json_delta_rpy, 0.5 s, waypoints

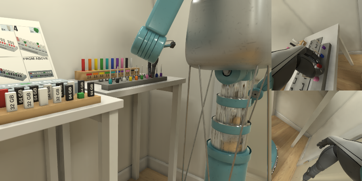R 151 -290 570, 1 0 -100, 100 1 1, 96, tips 15 -12 123, 21 106 124, 4 106 125. L 371 105 839, 0 0 -100, -85 53 0, 22, tips 14 -28 125, 24 -65 125, 6 -66 126. Base. Camera -417 802 962, 78 -59 -19, -60 -80 2

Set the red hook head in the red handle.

{"right": {"thumb": {"thumb_x": 0.0, "thumb_y": 0.1, "thumb_z": 0.0}, "index": {"index_x": 0.0, "index_y": -0.1, "index_z": 0.0}}, "left": {"position": {"x": 0.1, "y": 0.0, "z": 0.5}, "grip": 0.08, "thumb": {"thumb_x": 0.9, "thumb_y": -8.2, "thumb_z": -0.3}, "index": {"index_x": 0.1, "index_y": 7.1, "index_z": 0.1}, "middle": {"middle_x": 0.0, "middle_y": 8.1, "middle_z": -0.4}}, "base": {"forward": 0.0, "left": 0.1, "turn_left": 0.0}}
